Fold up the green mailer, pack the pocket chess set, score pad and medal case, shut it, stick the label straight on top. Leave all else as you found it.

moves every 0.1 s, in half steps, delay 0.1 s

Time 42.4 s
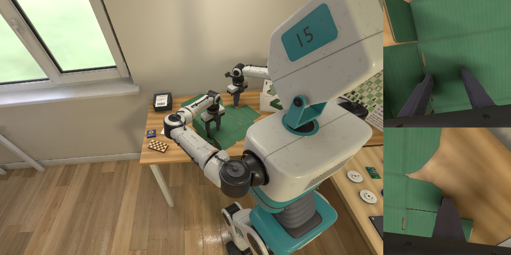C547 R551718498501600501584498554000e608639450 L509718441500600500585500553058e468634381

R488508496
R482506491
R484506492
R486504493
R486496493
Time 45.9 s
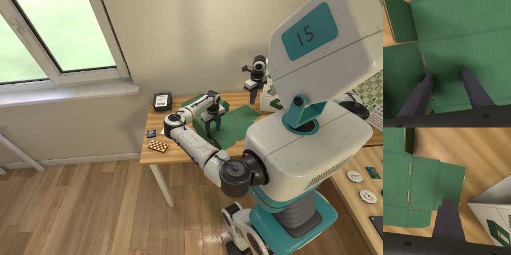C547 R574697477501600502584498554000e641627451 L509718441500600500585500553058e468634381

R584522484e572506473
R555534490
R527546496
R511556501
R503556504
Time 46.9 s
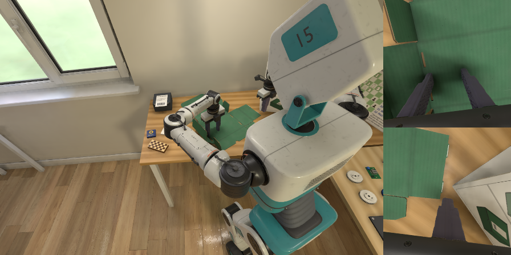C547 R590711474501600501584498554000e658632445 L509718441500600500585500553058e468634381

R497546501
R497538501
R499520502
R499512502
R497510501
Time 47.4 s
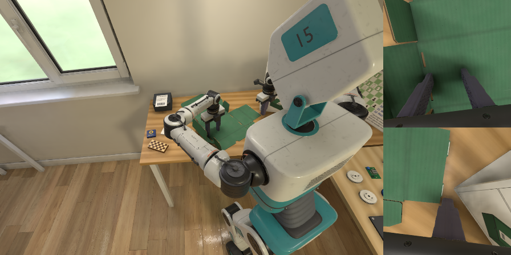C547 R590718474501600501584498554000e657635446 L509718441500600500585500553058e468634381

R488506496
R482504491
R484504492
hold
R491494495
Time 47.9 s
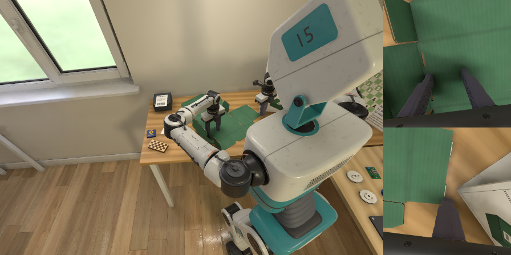C547 R589718473502600502584497554000e656635446 L509718441500600500585500553058e468634381

R489484495
R488474494e496482503
R482468491e496480503
R472464493
R462464494
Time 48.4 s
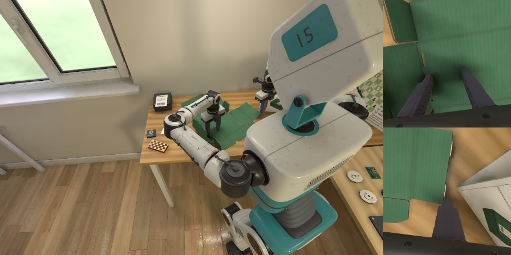C547 R588712472503600502584497554000e656632446 L509718441500600500585500553058e468635381

R453468496
R445478494 L501528498
R441498493
R438518489
R440532490
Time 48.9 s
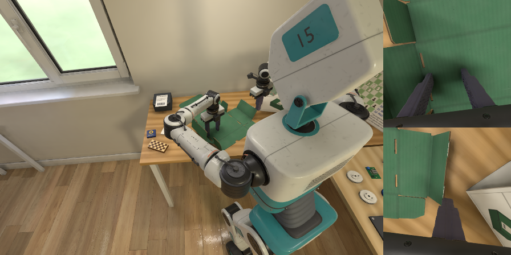C547 R579704471503600502584496554000e649630449 L509718441499600501584500554058e468635381

R444540492
R457510501
R462476499
R462466492
R463466486501500503520
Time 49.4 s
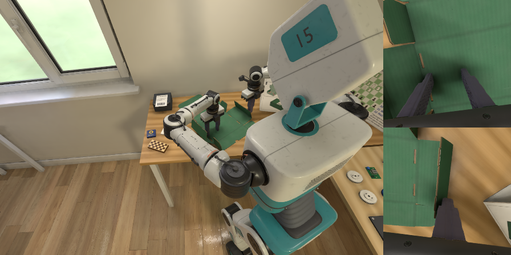C547 R566705469502600501584498554000e639631452 L508718441499600501584500554058e468635380

R465470485499500502500
R469476486498500504540e486484502
R474484489498500504540
R477492488499500502540
R479502489499500502535
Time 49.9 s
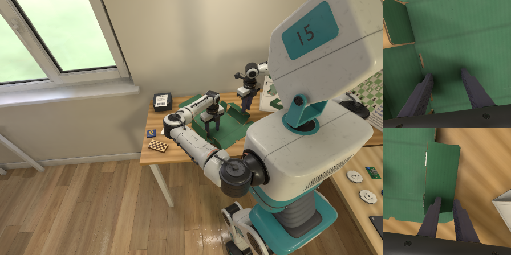C547 R559699464501600500584499554036e633628452 L508718441499600501584500554058e468634380

R478506491498500504518
R464512482492500512500
R451516473487500521492
R452518471484500523500
R459516475486500520489
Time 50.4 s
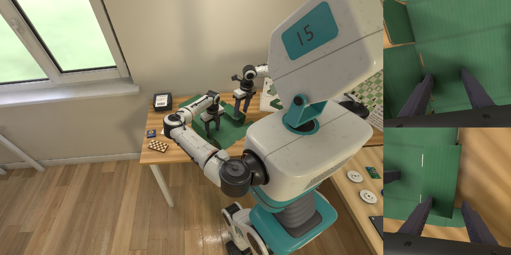C547 R548701458488599492583515554052e631632453 L508718441500600501584500554058e468634380

R463514479492502512500
R469514482
R482510491500500500500
R501502503501500498510e497492501
R536484527507500490500e511476501
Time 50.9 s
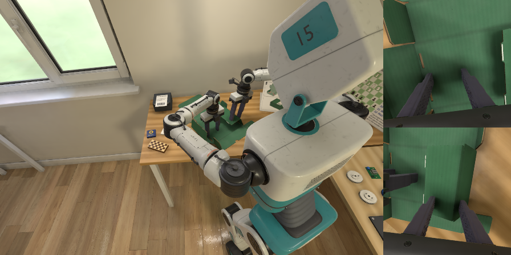C547 R542703454483598489582520553050e628635453 L509718441500600501584500554058e468634380

R570470544512500481470e527466500
R589470532514500478500e538466497
R597480508514500478460e548470493
R600496483508500484467
R598514471503500490481
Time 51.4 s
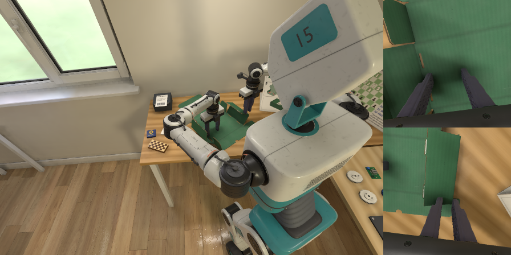C547 R566697458499600501584500554006e641626451 L509718441500600501584500554058e468635380

R578532474
R556546483
R532560494
R516564504
R504542506
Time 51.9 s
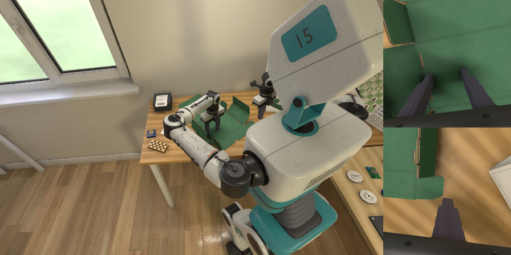C547 R580709454501600501584499554000e653632447 L509718441500600501584500554058e468635380

R501516503
R499504502
hold
R498506504500498500500
R493524514500494500500
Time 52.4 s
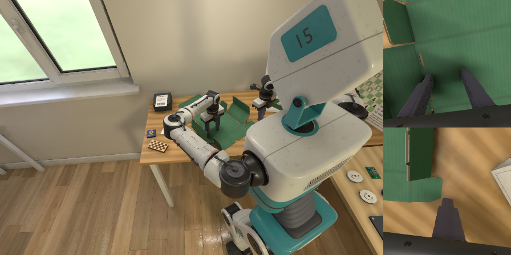C547 R580711454501600501584499554000e653633447 L509718441500600501584500554058e468635380

R488542523500492500500
R491536518500494500500
R496520507
R498512504
R497510501
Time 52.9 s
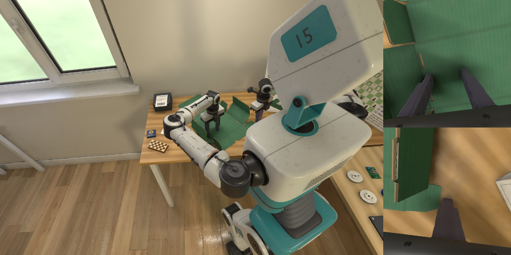C547 R578718457501600501581498558000e650636448 L509718441500600501584500554058e468635380

R491506495e489494504
R485504490
R487504491
R491502495
R491494495
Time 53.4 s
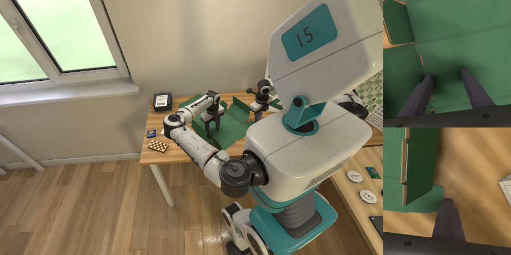C547 R577718456502600502582497558000e649635449 L509718441499600501584500554058e468634380

R491484495
R489474495
R486468493
R479462487
R473460482
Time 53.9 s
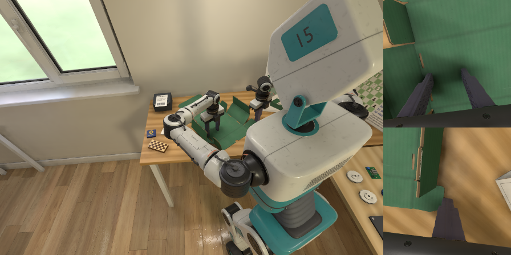C547 R576711455502600502582497558000e648632449 L509718441499600501584500554058e468634380

R463466477 L505532498
R456474471 L505534498
R446488464 L505536498
R443504462
R447512467
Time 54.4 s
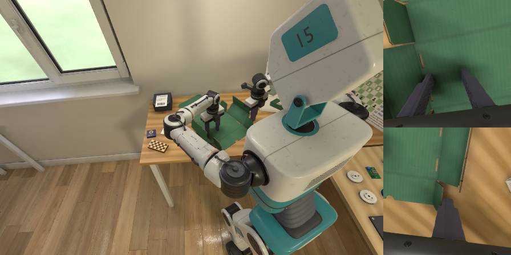C547 R564705447502600501581498558000e638630452 L509718441500600501584500554058e468635380

R453520469e450506506
R461530476e458510503
R468538479e463516502
R476542486e475518501
R484538492
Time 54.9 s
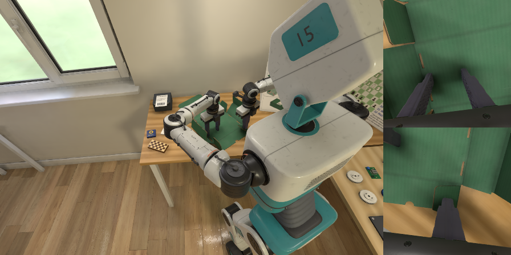C547 R555711440502600501581498558000e628633453 L509718441500600501584500554058e468634381

R490528497
hold
R505474507
R518438509
R539436481
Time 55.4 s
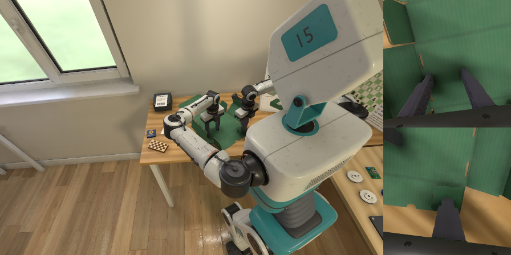C547 R554711440501600501582498558000e626635453 L509718441500600500584500554058e468635380

R555458454497500501500
R556502468
R549542500497500501500
R531552514e530514493
R512540511e513508497
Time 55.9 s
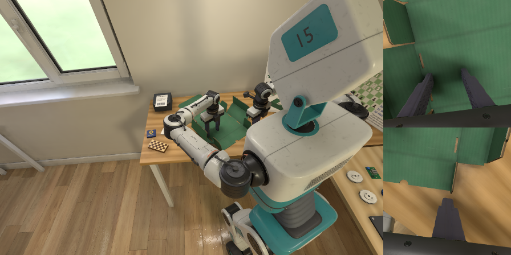C547 R568710435500600500581500558000e641633451 L509718441500600500584500554058e468635380

R502530510e503512499
R500526509
R494508512
R490488515
R490478515
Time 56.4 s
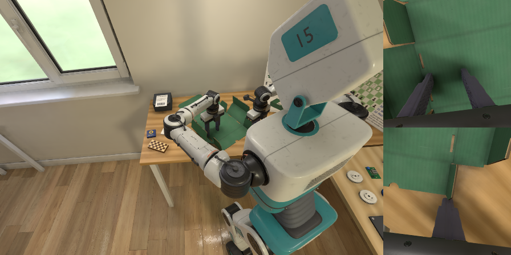C547 R568713437500600500581500558000e641634451 L509718441500600501584500554058e468635380

R492478512
R490476515
R488476519
R484476523
R478474529
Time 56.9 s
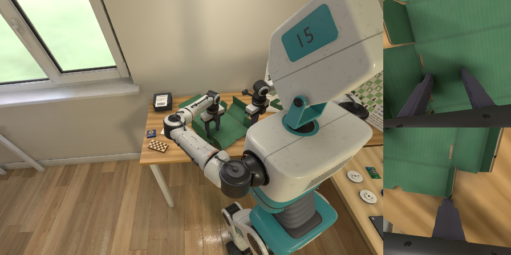C547 R566706439500600499581500558000e639631451 L509718441500600501584500554058e468635380

R475476537 L504536496
R471480539
R469484543
R467490544
R466500545
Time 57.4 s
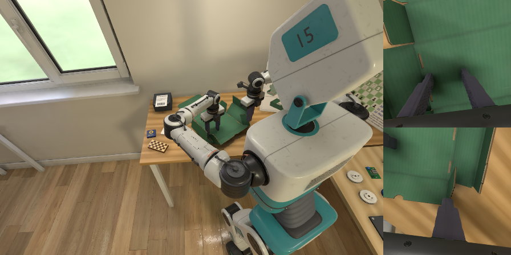C547 R559700448500600499581500558000e634629452 L509718442499600501584500554058e468635381

R469508545
R469516543e472498502
R472522542
R474526538
R478528534
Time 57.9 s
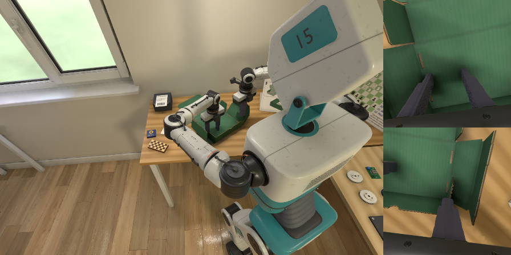C547 R552701457500600500582500558000e628628453 L509718442499600501584500554058e468635381

R484526523
R491518518
R487488518
R478456520504500502500
R462458544506500505500
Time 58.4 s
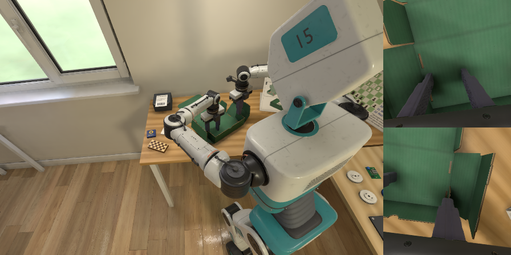C547 R548699462500600500582500558000e623629453 L509718442499600501584500554058e468635381

R449486570508500506500
R441502586510500507500e445496494
R440506588512500508500
R439506590512500508500
R440508588512500508500
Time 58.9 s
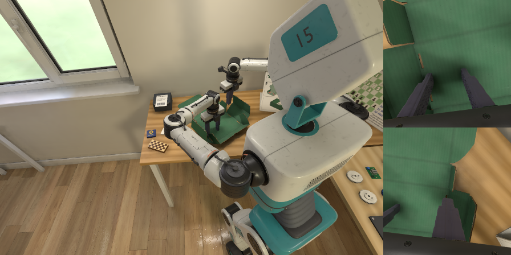C547 R532695484494599508581500558000e606628451 L509718442499600501584500554058e468635381

R443506581510500507500
R448506577511500505500
R462506557509500505500
R481504529
hold
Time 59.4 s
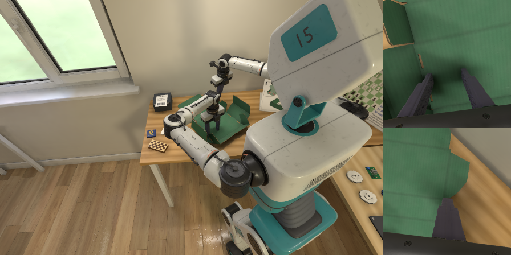C547 R522696499489598515581500558000e588630444 L509718442499600501584500554058e468635381

R497504505
hold
hold
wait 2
R500506504
hold
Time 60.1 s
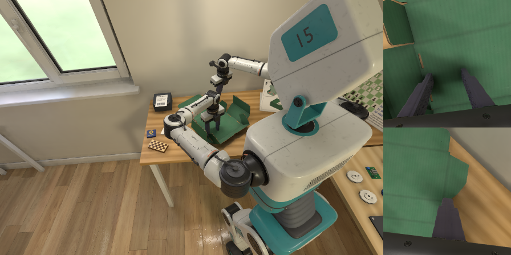C547 R522696500489598516581500558000e588630444 L509718442499600501584500554058e468635381

R498506504
hold
hold
R495534511
R493566519500498500500
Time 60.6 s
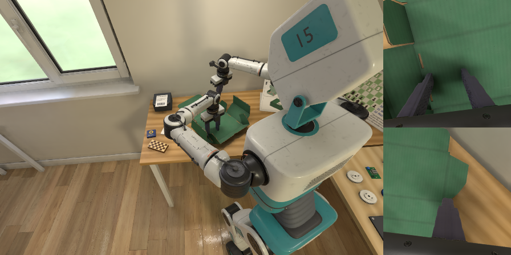C547 R522697500489598516581500558000e588630444 L509718442499600501584500554058e468635381

R494580512
R501582503
R508556493
R514514485e558498536
R513486484
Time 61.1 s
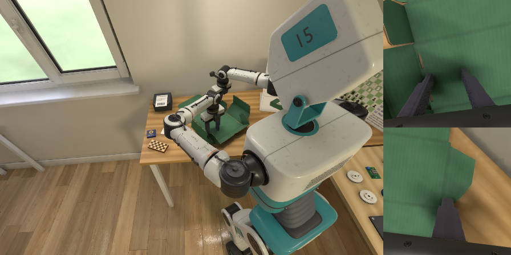C547 R523713500489598516581500559000e589639444 L509718442500600501584500554058e468635381

R509482487
R508480488500500500500
R509476487
R513474484499500502500
R513476479
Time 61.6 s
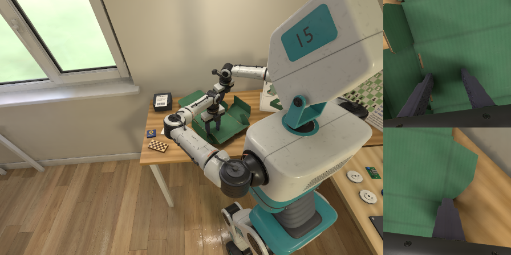C547 R525706497487598518581500559000e599634448 L509718442500600501585500552058e468635381

R518478473498500499500
R522482466498498499500
R526488462498498499500
R527494460498500499500e544484511
R528502458
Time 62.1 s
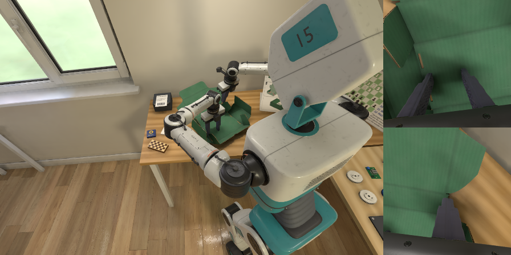C547 R530699489485597521581500559000e611629452 L509718442500600501586500552058e468634381

R531510457496500498500
R531518457
R530524459
R527532464
R524536470
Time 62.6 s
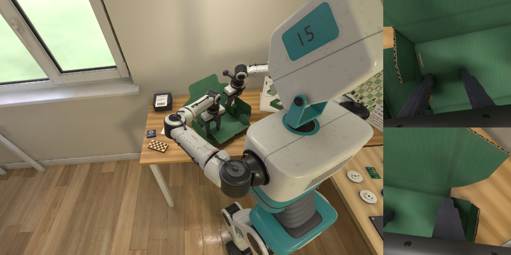C547 R537700478485597521581500559000e622629453 L509718442500600501586500552058e468634381

R521538477
R514538485
R510532494
R511530496
Re497502501
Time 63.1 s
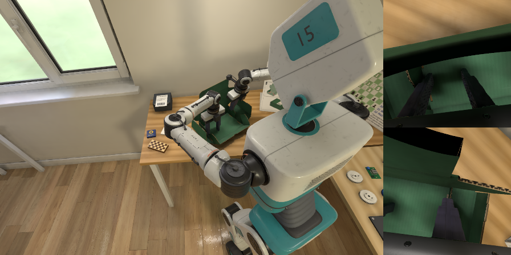C547 R540702474484596521581501559000e625630453 L509718442500600501586500552058e468634381

R509530496
hold
hold
L499506493498494499500e494494495
L502462487498490499469e488468492
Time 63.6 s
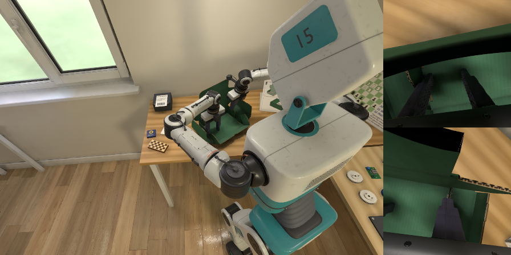C547 R540702474483596521581501559000e625630453 L509718441500600501585500552058e468635381

L504418479
L500396469500494500460
L497406456500496500460
L495422444500498500475
R505526498497500496500 L492452436498500499500
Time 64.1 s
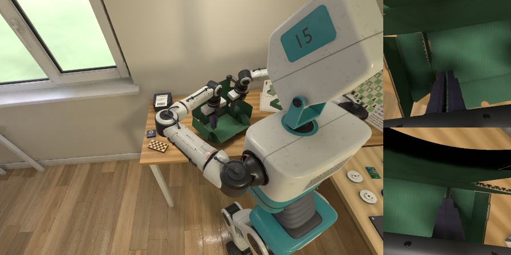C547 R540703474484597521581501559000e625630453 L510697432500600501583500556000e463624376

L488486431e463486454
L489508447e474494467
R507526499 L493516474
L498520495
L500522500
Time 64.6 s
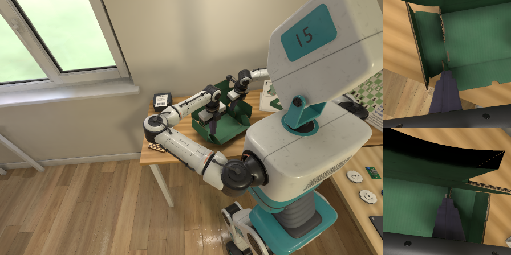C547 R540703473484597520580501559000e625629453 L507695419500600500583500556000e455621366

L495520511
L485514526
L477514536
L477518537
L477522537
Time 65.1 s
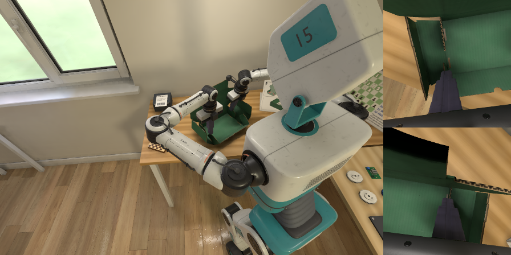C547 R539703473484597520580501559000e625629453 L504698425500600500583500556000e456623367

L477524540
L481526537
L486526533
L490526524
L494528517
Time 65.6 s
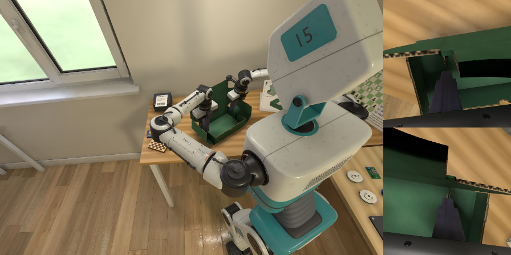C547 R539703473484597520580501559000e625629453 L499704434500600499583500556000e459627372

L496524512
hold
L497522505
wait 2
R509498505495500493500
R512456508491502491500
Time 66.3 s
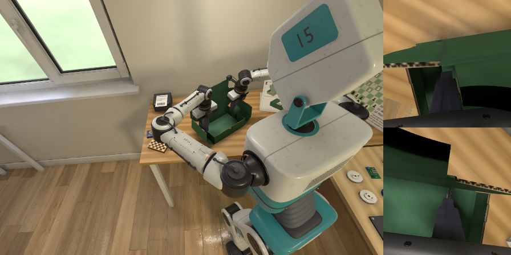C547 R540703473484597520581501559000e625630453 L499705435500600500583500556000e459628372

R517414506483502485500
R535398497471504477510
R555418510471504477500
R571450533483502485519
R579480547e543488499
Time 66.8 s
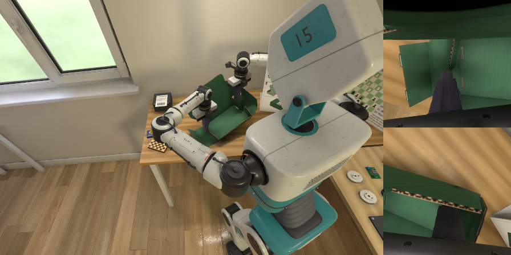C547 R547685473497600503582501557000e622622452 L499706436501600501583499556000e459629372

R585498554499500497520e557494498
R566522547
R537550528
R515570510
R504578502500500500500
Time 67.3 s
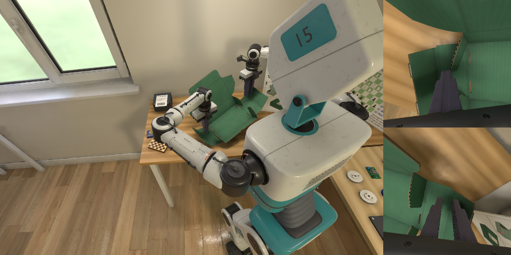C547 R565689485500600500583500557020e633625452 L498707435500600500583500556000e459629372

R502562501
R500528500
hold
hold
R500502500
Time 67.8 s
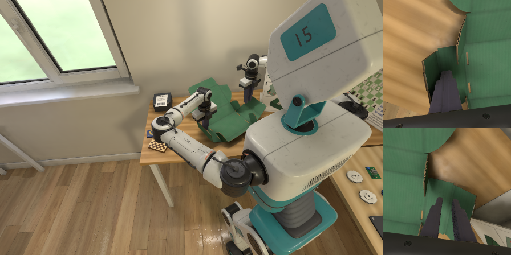C547 R565699485500600500583500557020e633628452 L499707435500600500583500556000e459629372

hold
hold
R501498498
hold
hold
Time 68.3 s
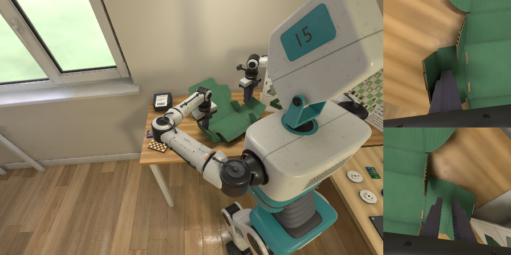C547 R566699485500600500583500557020e633628452 L499707435500600500583500556000e459629372

hold
R480486461500502500509 L502456501500502500500e499474497
R459476421500504500527 L504410500500504500500e500450496
R447490410 L496394496e498444490
R441516421500502500538e461498503 L479408489500502500500
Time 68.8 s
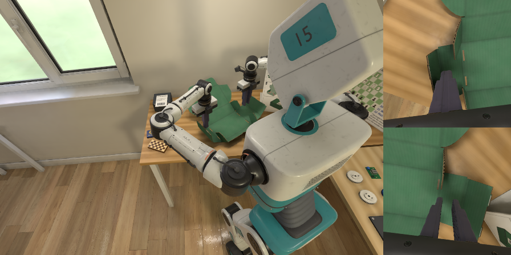C547 R560696474500600500584500555026e633627452 L499695435500600500584500555000e459623372

R448536438 L446444479499504502500
R462546456 L418478467497506501500
R479556476 L403496462497508501500
R493560492 L402502464499508502500
R501560498 L417512469499506502500
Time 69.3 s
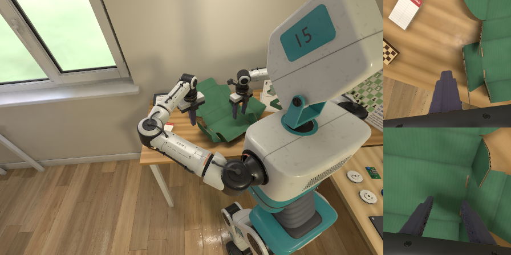C547 R550709461500600500584499554058e623632453 L477684427499600500587501550000e450619357

R500556500 L437524477499504502500e481508466
R500540500 L466538487
R502522501 L488546496
R500514500 L498552499
R498514499 L500550500
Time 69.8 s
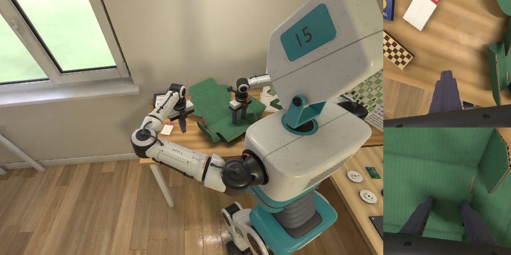C547 R550718461500600500584500555058e623636453 L469694423499600500588501548000e447623352

R482514491500502500500 L500534500
R464514482498506499500
R452516476498508499500
R451516473500506500500
R454516472500506500500e456502494
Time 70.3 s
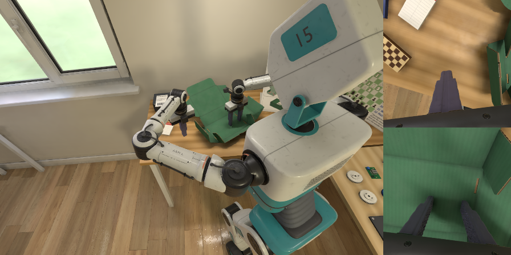C547 R542718458500600500586500551057e617637452 L469698423499600500588501548000e446625353

R457516474500506500500 L503502504
R471518481 L525514517
R487520491 L548524529
L557516533e524500546
L554504532e524494541
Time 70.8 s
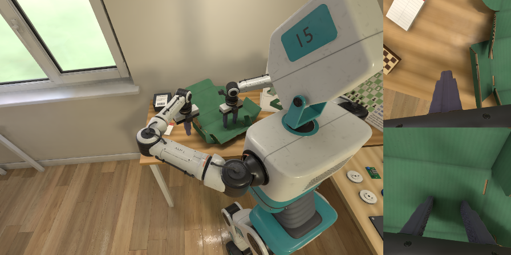C547 R536718455500600501587500548057e609637451 L477701428498600499588502548000e450626360

L541496525e522494536
L529490519
L521488515
L521492513
L512498508
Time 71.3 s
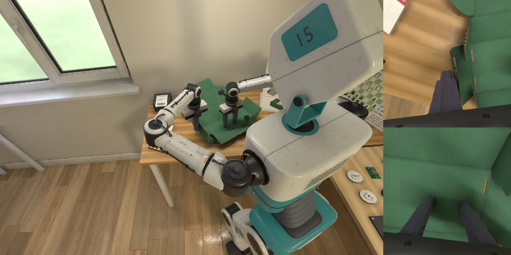C547 R536718455500600501587500548057e609637451 L486699433498600500588502548000e454625365

R498516495 L501496503
R498496495 L487468495
R499468497498500499480 L482436491500500500510
R511428510 L509422496500500500508
R528406525500500500460 L546430506498500499540
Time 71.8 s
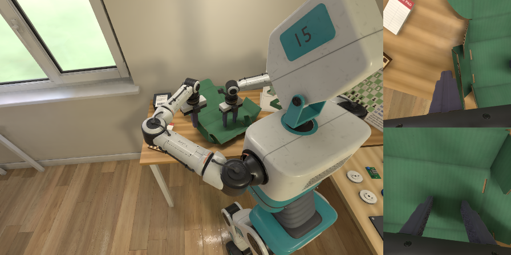C547 R535713454501600500587499549058e609636451 L484690432499600500587501549000e453622364

R542412537499500502460 L577466521498500499540e536476540
R553426547500500500460 L588504529501500498540e544492551
R561440556500500500461 L574532526501500498535e536510543
R570452558 L552550517
R583472558499500497500e566484498 L527566509
